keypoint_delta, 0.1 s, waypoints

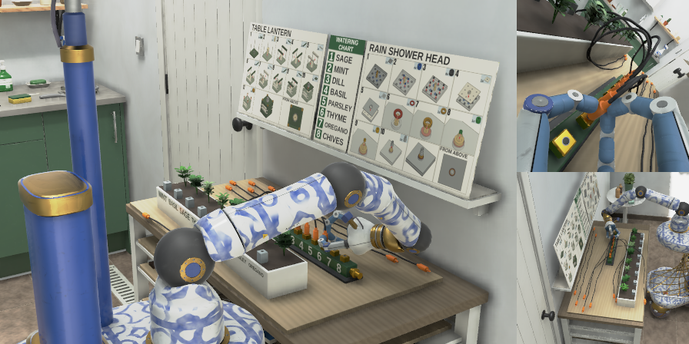R 162 687 1578, -79 23 57, 54 -18 82, 8, tips 0 -14 132, 8 8 131, -4 9 130. Base. Camera 1623, 0 31 95, 100 0 0

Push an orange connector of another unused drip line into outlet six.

R500513500504497506496499494t500517488i482487483m513486484 B500500500
